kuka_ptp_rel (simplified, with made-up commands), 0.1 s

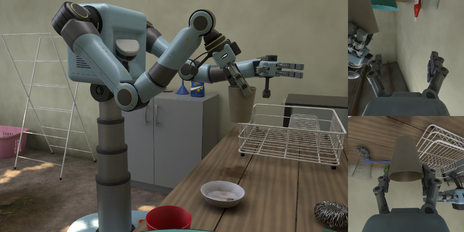R joints 43 2 98 14 -107 -14, 628 -204 242, 52 21 -83, -36 93 1, 75. L joints 55 -11 46 78 -62 -79, 713 -87 297, 35 -94 -1, 94 35 -1, 104. Torso joints 433. Camera 774 -1041 348, -40 89 -21, 91 41 0

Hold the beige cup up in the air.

R: PTP_REL {A1 3.80, A2 -0.70, A3 -4.81, A4 -0.76, A5 0.99, A6 -0.25}
R: GRIP(71.1)
